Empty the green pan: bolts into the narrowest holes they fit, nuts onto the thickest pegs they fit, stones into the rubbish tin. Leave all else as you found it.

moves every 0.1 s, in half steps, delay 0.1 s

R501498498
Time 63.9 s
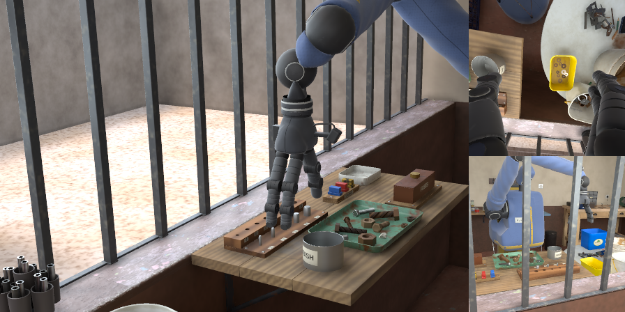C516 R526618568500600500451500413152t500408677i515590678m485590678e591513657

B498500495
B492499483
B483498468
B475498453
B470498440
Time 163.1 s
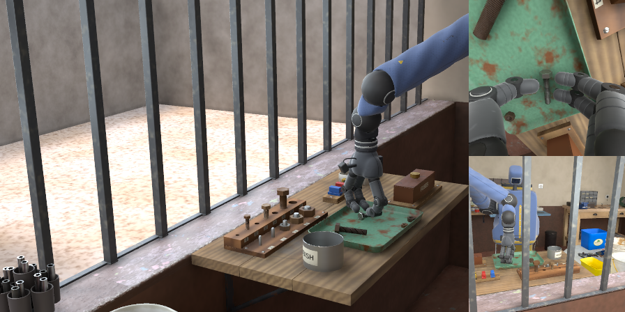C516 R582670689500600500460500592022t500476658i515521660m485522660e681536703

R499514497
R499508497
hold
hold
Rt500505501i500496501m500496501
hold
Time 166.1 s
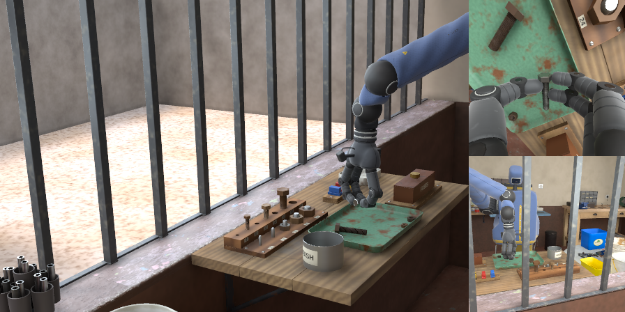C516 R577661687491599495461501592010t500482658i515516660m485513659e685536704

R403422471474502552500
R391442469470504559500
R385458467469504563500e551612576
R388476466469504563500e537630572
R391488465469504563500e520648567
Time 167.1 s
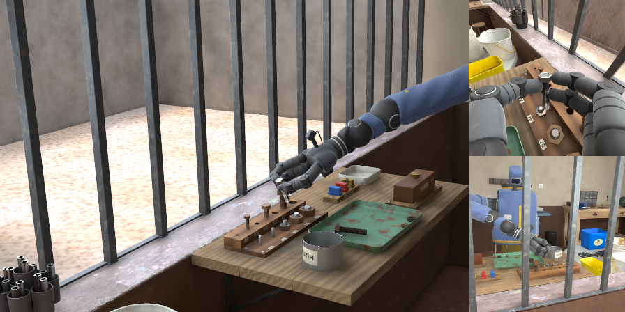C516 R520645672415538464464508593010t500482658i515516660m485513659e696575727

R426536474479508545500e421614494
R451538482485506533500e446610497
R477526492e471582500
R492512494498502510500e489540499
Re496518500
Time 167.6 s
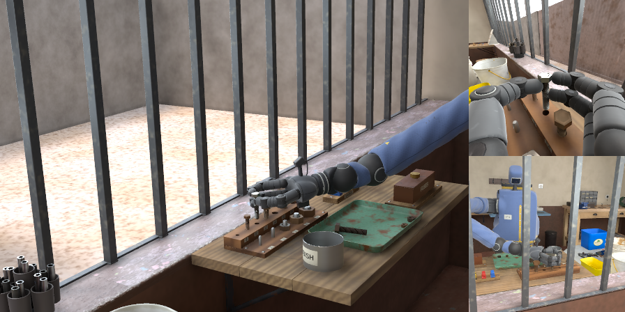C516 R506652668407508464465510593010t500482658i515516660m485513659e681596726

R499498493
hold
hold
hold
R501500498
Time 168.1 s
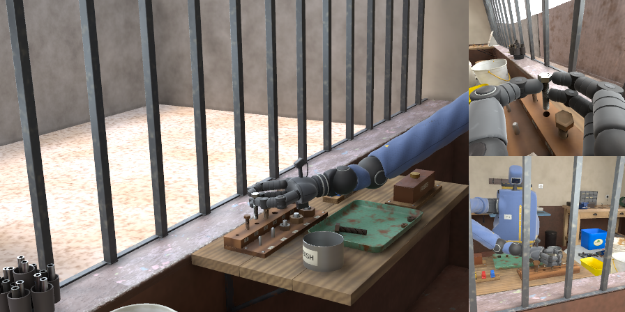C516 R506652667407506465465509593010t500482658i515516660m485513659e680598726

R501504498
R502508496501500498500
R502510496
R501510498501500498500
R501510498
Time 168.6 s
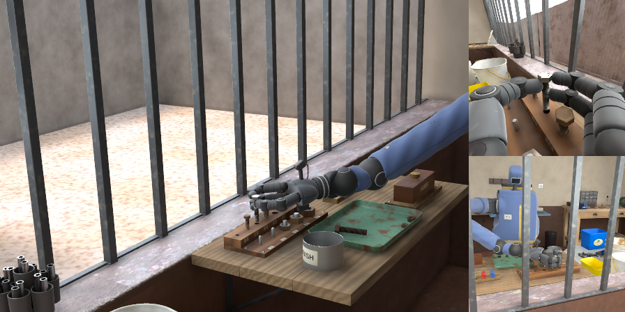C516 R506653667407507465465509593010t500482658i515516660m485513659e680598726

R501506498
R502506496
R499508497
R499510497
R499510497
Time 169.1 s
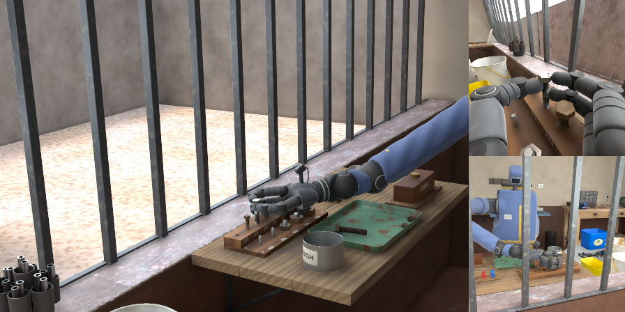C516 R506657668407508465465509593010t500482658i515516660m485513659e680600726

R501508498
R501506498i500494497m500496499
hold
R499500497
hold
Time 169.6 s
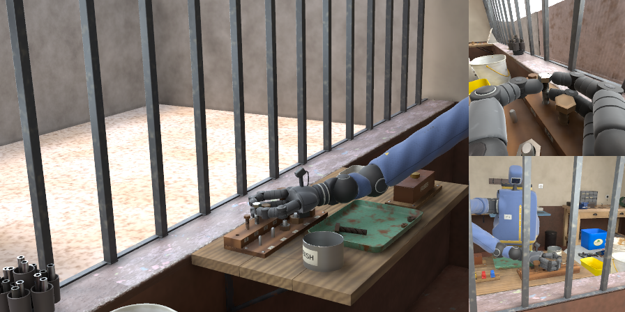C516 R506659668407507465465509593009t500482658i515516660m485513660e679602726

hold
Rt500503499i500496499m500498499
Rt500501500i500499500m500499500
Rt500499500i500501500m500501500
Rt500497500i500503500m500503500
Rt500496499i500504499m500504499
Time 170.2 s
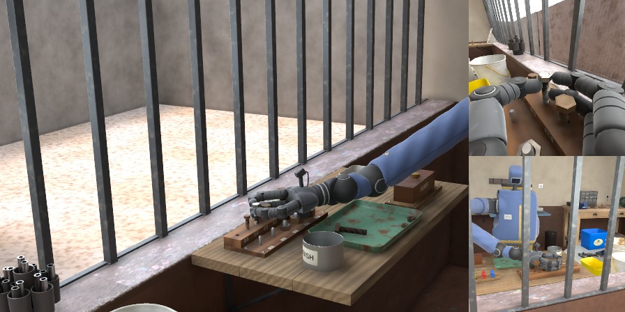C516 R506659668407507465465509593012t500481659i515517661m485514660e679602726

Rt500494500i500506499m500508500
Rt500495500
Rt500498500i500502500
hold
Rm500501500
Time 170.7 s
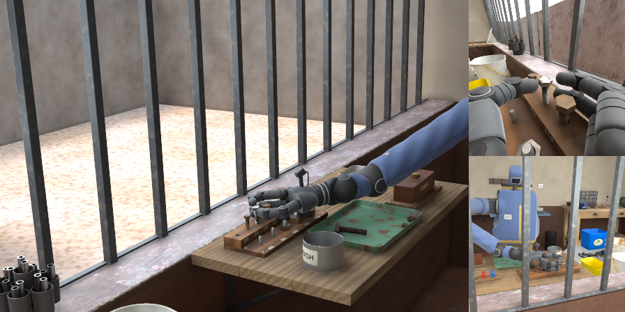C516 R506659668407508465465509593025t500475658i515523660m485522660e679602726

hold
hold
hold
R499476497
R499452497
R502436496
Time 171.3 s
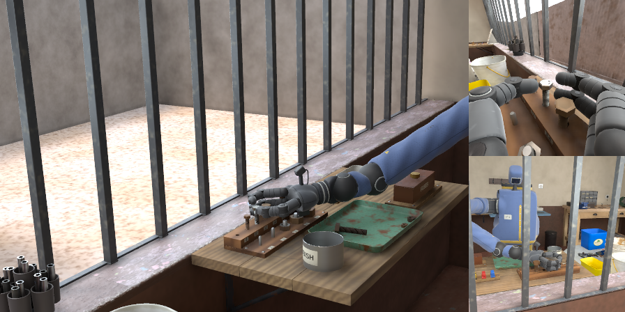C516 R506656668407507465465509593025t500475658i515523660m485523660e680601726

R504436495502500496500t500497500i500504500m500504500
R520446494507506485500e520412494
R539458492513512471500e531384490
R556472489515518458500e543384489
R564484490514522451500e534382478
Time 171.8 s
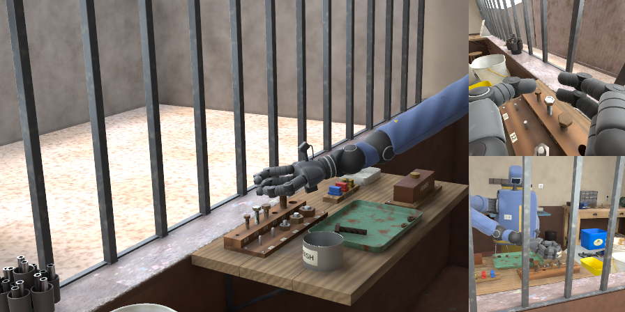C516 R512643667407522471472508596031t500473658i515526660m485526660e685582725

R569492490515524448500e515366458
R569490488514526442500
R572490487512528437500
R577492487509530434500
R587498488504534425500
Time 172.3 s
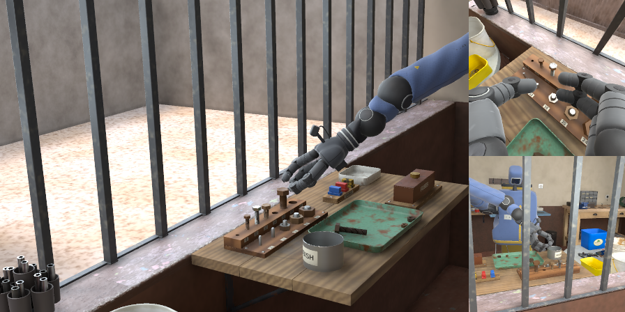C516 R531642665423564494497506600031t500472658i515526660m485527660e689549714

R595506489499538416500e429386381
R599524491492542413500e412422391
R595546489489542415500
R579574492486536430500
R556592493487526448500
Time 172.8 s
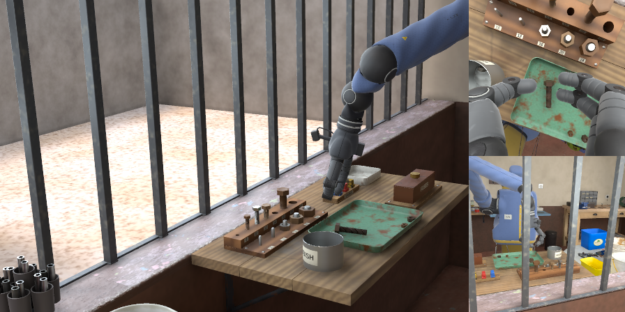C516 R557650663481598504534502594031t500472658i515526660m485527660e674525690

R531586495490514469500
R513568495496506485500
R503536495
hold
hold
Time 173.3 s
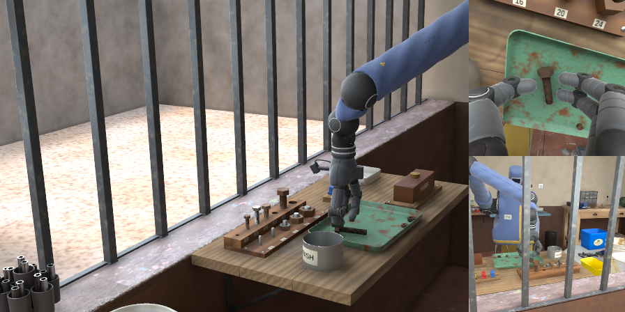C516 R563667663500600500543500590031t500472658i515526660m485527660e661535689

hold
hold
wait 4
R502512496
R503526495500498500500
R502530496
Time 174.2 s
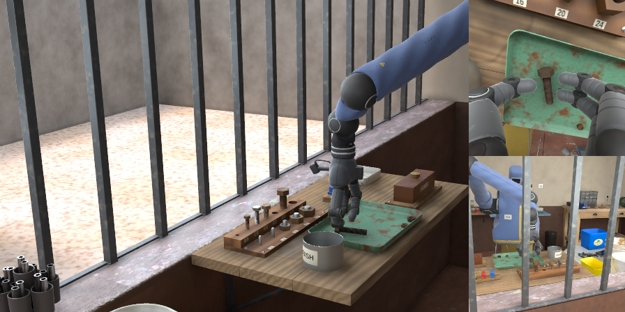C516 R563668663500600500543500591031t500472658i515526660m485527660e661535689

R499524497
R499518497
R502512496
R501506498
hold
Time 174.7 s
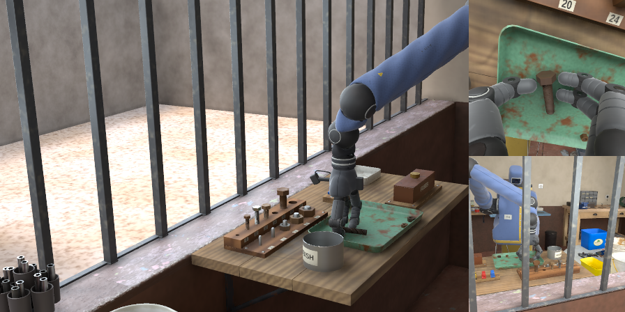C516 R563674663500600499542500591031t500472658i515526660m485526660e659539691

hold
Rt500507500i500496500m500496500
hold
Ri500496501m500496501
Ri500496501m500496501
Rt500497500i500501500m500496500
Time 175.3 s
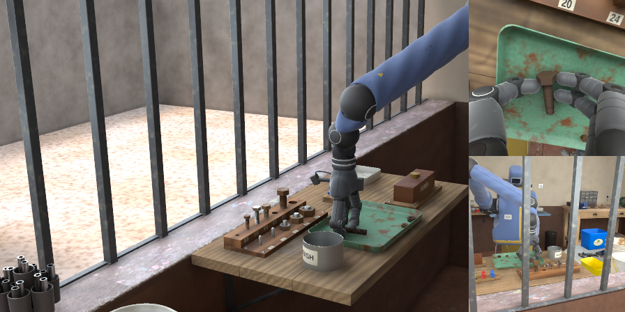C516 R563674663500600500542500591022t500478658i515523660m485523660e659539691

Ri500501500m500495500
R500500496m500495500
Rm500495500
Rt500502500i500499500m500500499
Rt500505499i500497499m500499499
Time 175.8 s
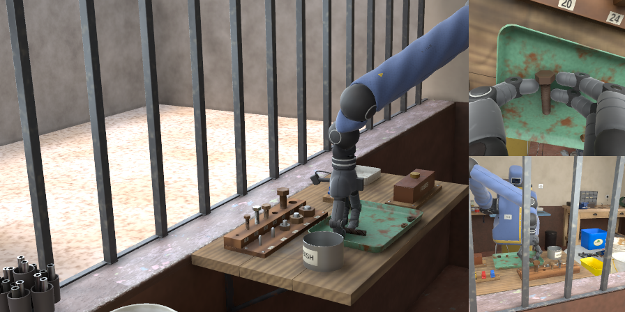C516 R563674663500600500542500591021t500476658i515523660m485516660e659539691

Rt500508497i500494498m500497498
Rt500508497i500494498m500495498
Ri500494498m500495498
R499500497
Rt500506498m500495499
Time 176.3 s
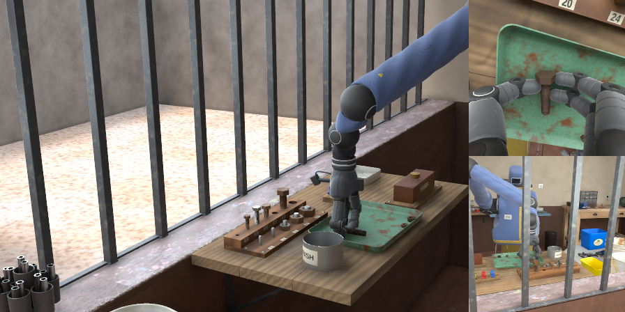C516 R563674663500600500542500591015t500481657i515520659m485515659e659539691

hold
R499502497i500494499
Rm500494498
R499500497
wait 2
R498474499502498501500
R493448501502496505500
R482416505506488516500
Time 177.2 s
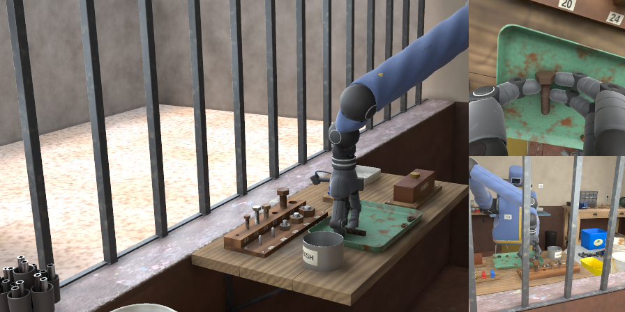C516 R563673663500600500541500591014t500480658i515520660m485515659e659538690

R473398512509478528500
R458392520512468545500
R445404528511460558500
R437426532506454567500e615520580
R432450537502452572500e615564604
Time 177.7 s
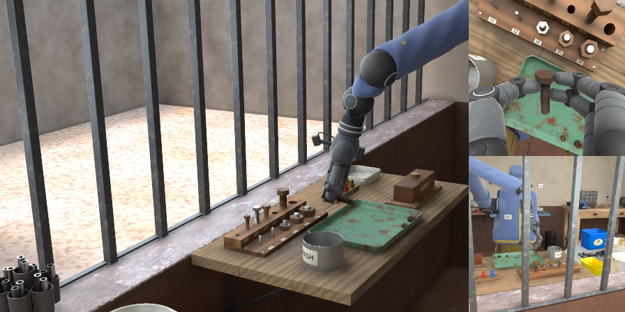C516 R553649667469595505520502598014t500480658i515520660m485515660e677528694

R432472537496454571500e605610620
R435488536490456568500e589646621
R439500531486460564500e570664610
R444506531481464560500e546666590
R444510531478466556500e516642560
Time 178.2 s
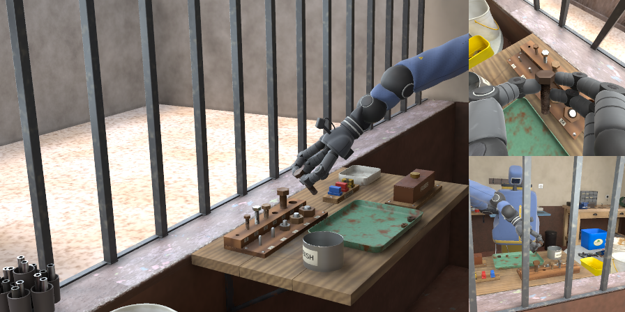C516 R535642676424562480478504597014t500480658i515520660m485515659e700553720

R444518529476466553500e483620536
R443522529474464552500e449618520
R451528526474468545500e429620511
R465538519480476535500e436616505
R481534509485486522500e458598505
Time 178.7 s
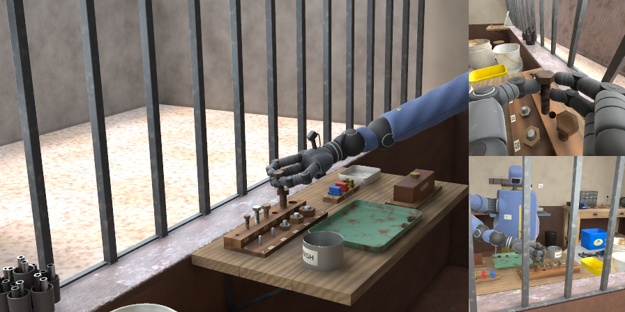C516 R521645684417520448448507585014t500480658i515520660m485514659e693581728

R493520501492494512500e480564504
R498504499
hold
hold
hold
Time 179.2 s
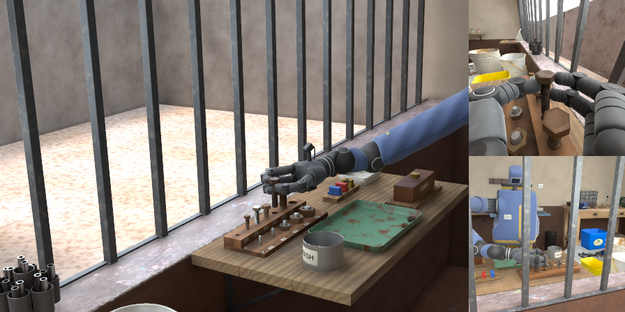C516 R518649685419508442442506581014t500480658i515520660m485514659e688592728

hold
R500502496
R500506496
R499508497
R499508497
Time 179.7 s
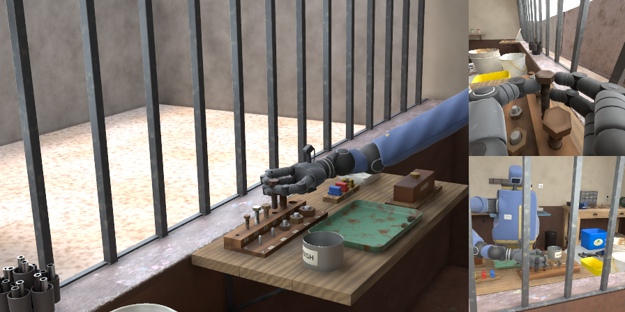C516 R518650685419508442442506581014t500480658i515520660m485514659e688593728

R499510497
R501508498501500498500
R501508498
R499506497
R499508497
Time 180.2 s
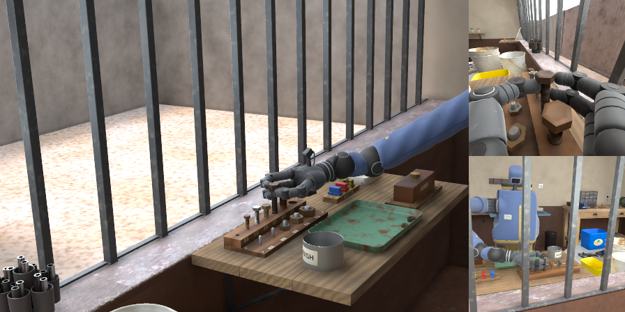C516 R518653685419509442442506581014t500480658i515520660m485514659e687594728

R499508497
R501508498
R500508496
R499508497
R499510497
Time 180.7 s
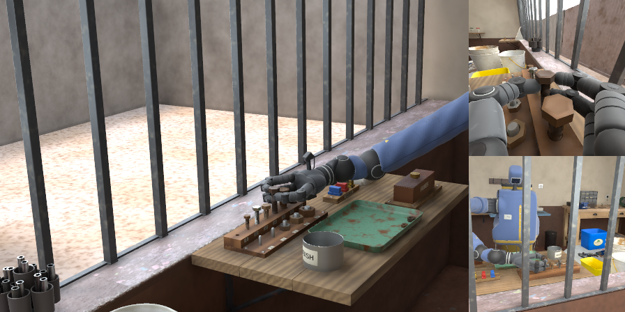C516 R518655685419509442442506581014t500480658i515520660m485514659e687596728

hold
hold
hold
hold
hold
hold
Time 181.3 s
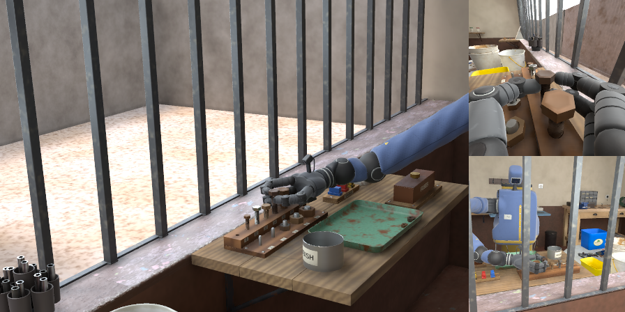C516 R518657685419509442442506581014t500480658i515520660m485514659e686597728

R500496496
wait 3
Rt500504498i500496498m500497498
Rt500501500i500499500m500499500
Rt500499500i500501500m500501500
Rt500497500i500503500m500503500
Rt500496500i500504500m500504500
Rt500494500i500506500m500509500
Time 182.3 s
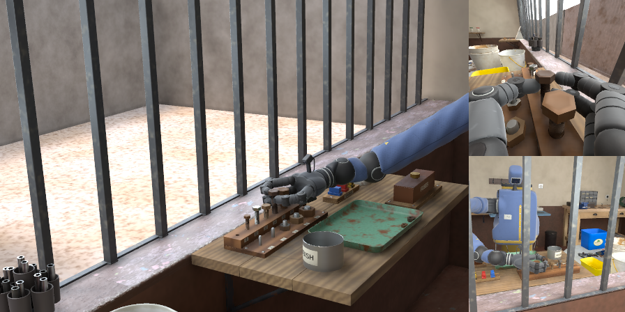C516 R518657685419509442442506581017t500478659i515521660m485516660e686597728

Rt500493500i500506500m500510500
Rt500495500i500503500
Rt500498500m500504500
Ri500499500m500501500
Rt500501500
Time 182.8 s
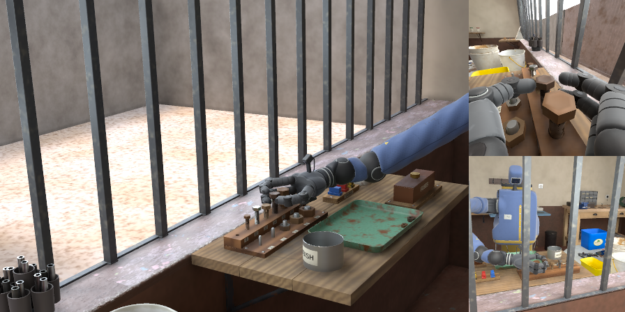C516 R518657685419509442442506581033t500471658i515527660m485526660e686597728

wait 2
R501474498
R501450498
R501432498
R503436495501502498500t500496500i500505500m500504500
R508446493508514488500t500490504i500513508m500513508e521420492
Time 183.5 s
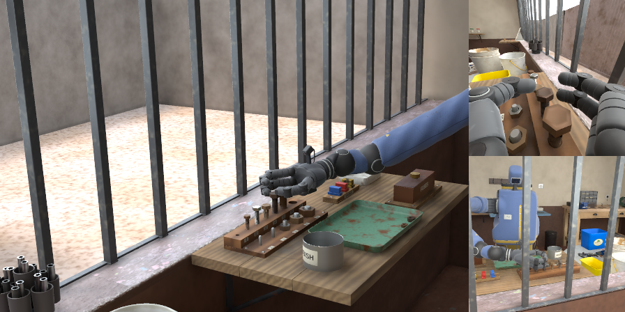C516 R518649685419509442442507581032t500472658i515526660m485527660e688592728

R517466492515530476500t500486513i500519518m500519518e534382485
R525476489520540467500t500484517e543382483
R527488488519544458500e532384473
R528492491519546454500i500502503m500502503
R527492490517550448500t500498502i500501501m500501501
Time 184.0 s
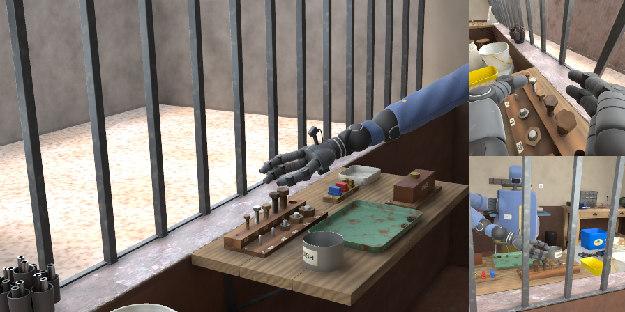C516 R522642684412532466466507594071t500453675i515547678m485547677e697567725

R527492490514552442500i500501500
R525490489507554437500
R527490490502560435500e402370364
R528490493494564433500e388398362
R529492494485568432500
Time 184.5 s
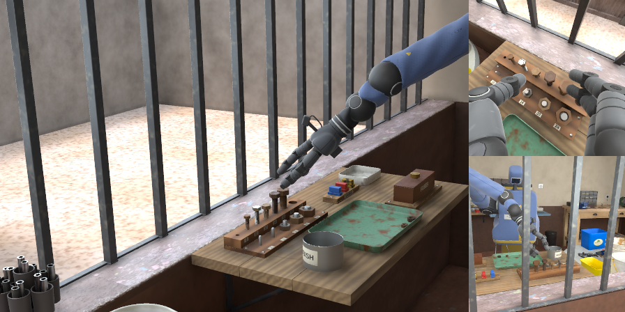C516 R530641684432573506514505599074t500451677i515548678m485548678e684531700

R530494496478572434500
R533496495472576441500
R536494494467582452500
R539496492467586462500
R545496494470590475500e465532499
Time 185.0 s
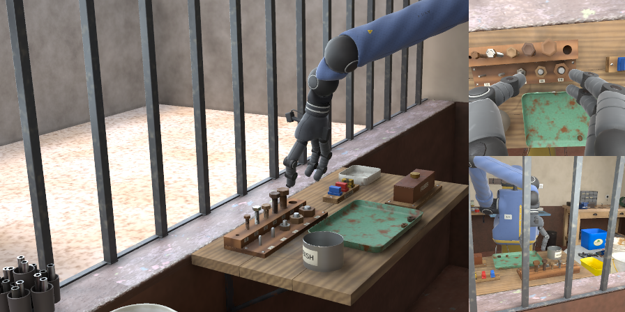C516 R539641684481597514567503574074t500451677i515548678m485548678e661524679

R548498496480594486500e498526523
R551498495490596493500e520526542
R554500494495596497500e530530554
R554500494496598498500e535530554
R551498495499596497500e535528549
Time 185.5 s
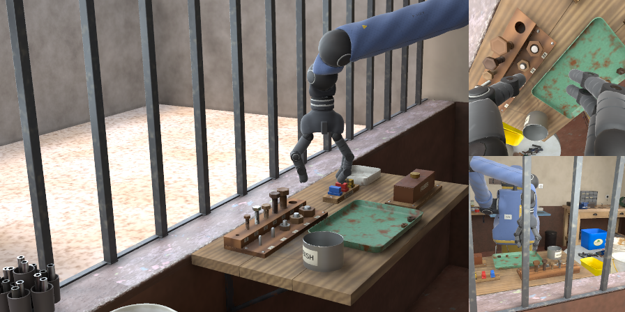C516 R553640683499600500600501491074t500451677i515548678m485548678e663531687

R552498493499596497500e534528546
R552500493499596497500e534528545
R553500496499596497500e537528544
R551502495498596499500e536528541
R551502495500598500500
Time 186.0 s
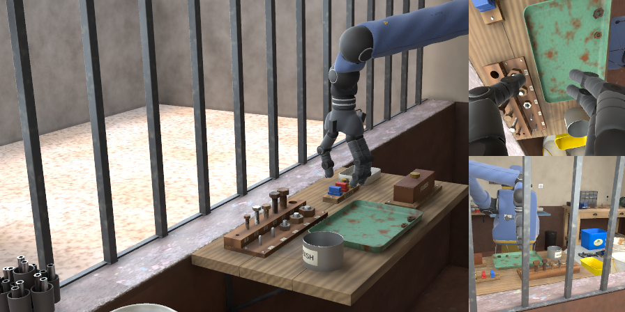C516 R566640682499600500564501423074t500451677i515548678m485548678e674537700

R551504495501598498500
R551506495499594497500e534524531
R549508494499588497500e536510523
R546508495498586499500e537492511
R545510494500584500500e536486508
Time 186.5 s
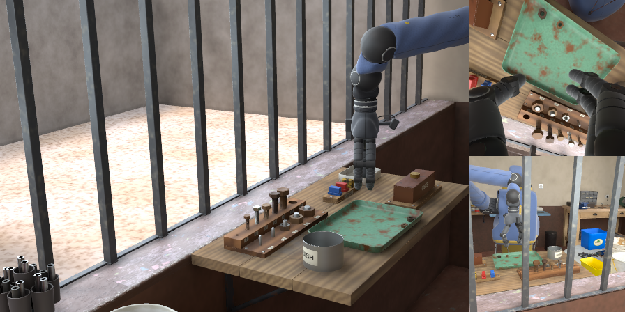C516 R581642682499600500475500403074t500451677i515548678m485548678e685542708

R546512497500584500500e534504516
R545516494498584499500e532524526
R546520497498584499500e531530528
R546526497500584500500e533506515
R546536495500584500500e533506515
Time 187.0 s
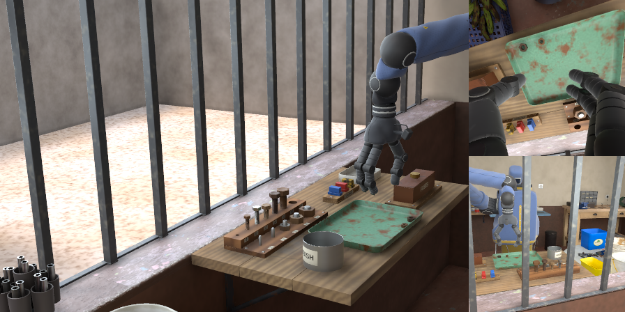C516 R591646681499600500419500442074t500451677i515548678m485548678e695543713

R540544494500574500500e524514515
R524554496498548499500e511504505
R510548498498522499500e499488493
R502526496e497488492
R502506496e501498498
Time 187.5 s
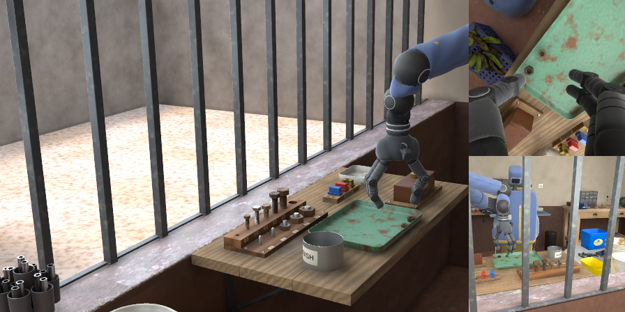C516 R601659681500600500400500498074t500451677i515548678m485548678e699542714

R501498498500500500500e503504503
hold
R501504498
R501518498
R500530500
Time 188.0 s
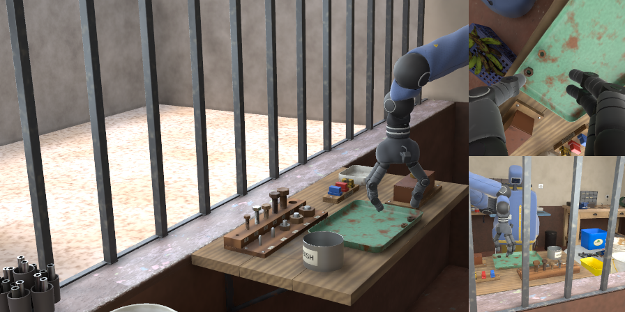C516 R601660681500600500400500499074t500451677i515548678m485548678e699542714

R500532500
R501524498
R500510496
hold
hold
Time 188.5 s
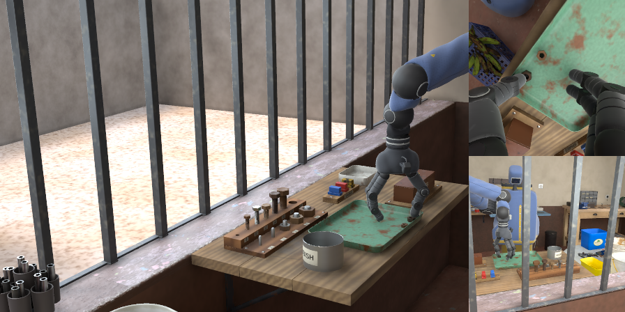C516 R601667681500600500400500499074t500451677i515548678m485548678e698546716

hold
Rt500499499
R501500498
hold
R499500497
R495500497
R486500498
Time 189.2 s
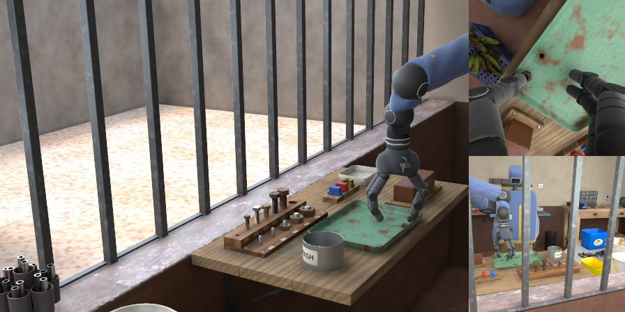C516 R601667681500600500400500499073t500452676i515548678m485548678e697546716

R478500496t500499501
R471500495
R470500497
R470500497t500502500
R472500498t500503500
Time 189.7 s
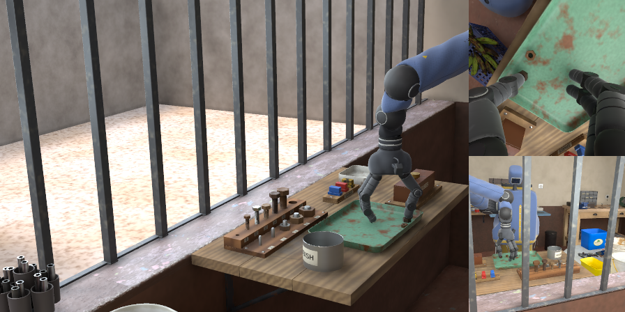C516 R596668681501600500400501499077t500448677i515548678m485548678e692547714

R472500498
R478500496t500503500
R486500496t500504500
hold
hold
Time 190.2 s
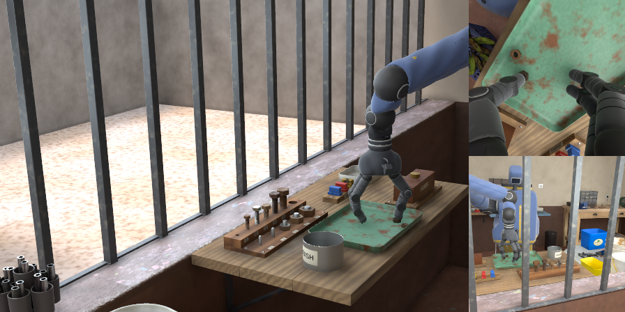C516 R590668681501600500400501499075t500450677i515548678m485548678e687547713

hold
hold
R501484498
R505474498501496503500
R529474498502484501500
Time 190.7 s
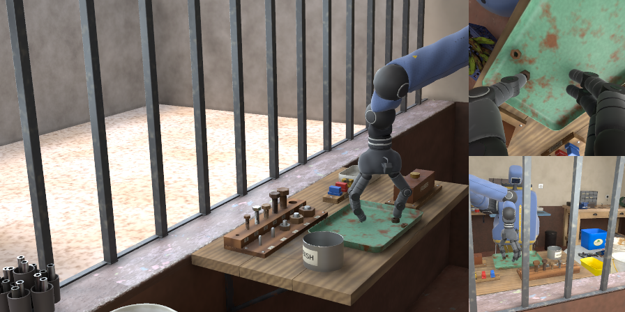C516 R590666681500600500400500499073t500452677i515548678m485548678e687547713

R554486498500474500500t500504493i500496495m500496495
R555498499500474500500t500508489i500488484m500488484
R542506500500480500500t500511484i500487483m500488483e534500512
R521506499t500510488i500489488m500489488e515500505
Rt500507492i500490495m500490495e505502503
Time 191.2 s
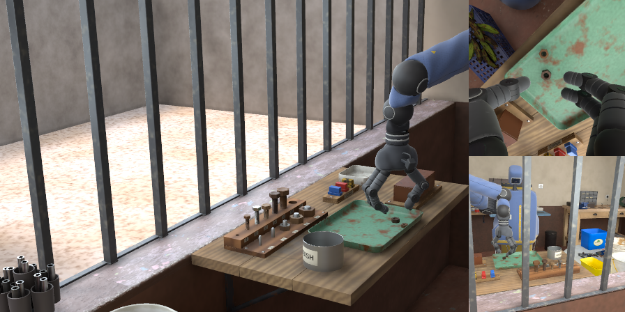C516 R601665681500600500402500480049t500463663i515534663m485535663e697544715

Ri500490499m500490499
Rt500502500i500495500m500494500
R499496497500498500500t500503501i500495500m500495500
Rt500506501i500496500m500496500
R499498497500500500500t500506500
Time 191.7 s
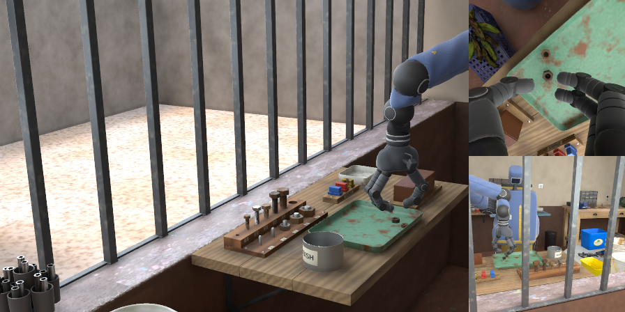C516 R601665681500600500402500479031t500470659i515524660m485524660e698544715

Rt500505500
Rt500504500
Rt500500499i500498499m500498499
Rt500503497i500495498m500495498
Rt500501499i500499499m500499499
Rt500501501i500501501m500501501
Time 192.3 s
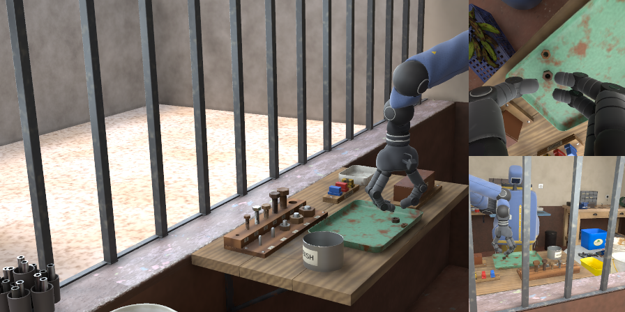C516 R601665681500600500402500479021t500476658i515520659m485520659e698544715

hold
R501500498500502500500
R502514496500510500500i500501500m500501500
R504528495500518500500
R503534495500514500500
R502532496
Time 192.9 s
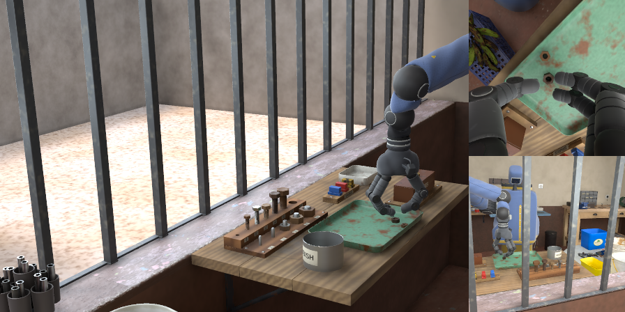C516 R601668681500600500401500486021t500477659i515521660m485521660e698547716

R499524497
R499516497e495506502
R499508497e496502500
Re499504502
hold
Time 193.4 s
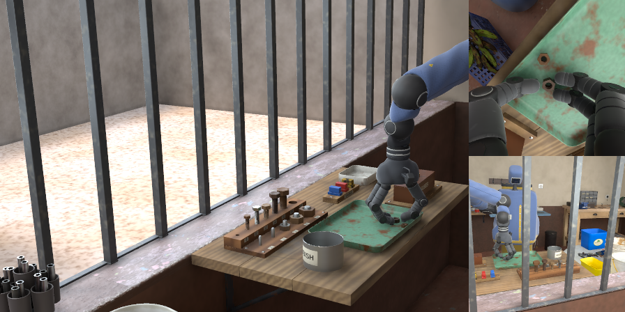C516 R601674681500600500401500488021t500477659i515521660m485521660e696549717

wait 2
Rt500504500i500496500m500496500
Rt500505500i500495500m500495500
hold
Rt500504500i500495500m500495500
Ri500495500m500495500
